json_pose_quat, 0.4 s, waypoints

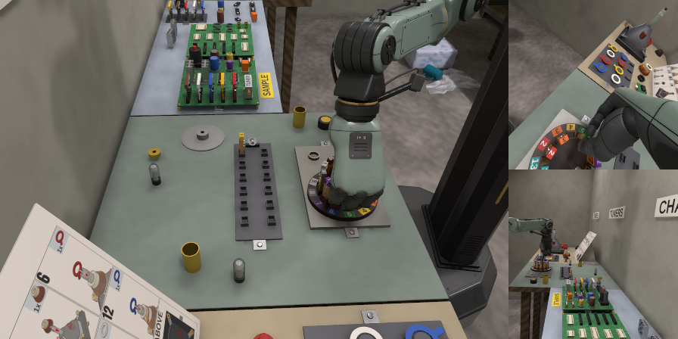R 342 449 67, 6 -31 -95, -13 94 -32, 0, tips 26 29 150, 26 50 139, 7 43 87, -13 42 77. Camera 454 967 572, 9 -74 -66, -99 -12 1
{"arm": {"position": [0.342, 0.449, 0.067], "rotation": [0.020, -0.071, 0.984, -0.159], "gripper": 0.000, "thumb": [0.026, 0.029, 0.150], "index": [0.026, 0.050, 0.139], "middle": [0.007, 0.043, 0.087], "ring": [-0.013, 0.042, 0.077]}}

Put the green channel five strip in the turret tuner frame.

{"arm": {"position": [0.342, 0.450, 0.063], "rotation": [0.018, -0.076, 0.985, -0.156], "thumb": [0.026, 0.036, 0.149], "index": [0.027, 0.045, 0.135], "ring": [-0.013, 0.041, 0.077]}}
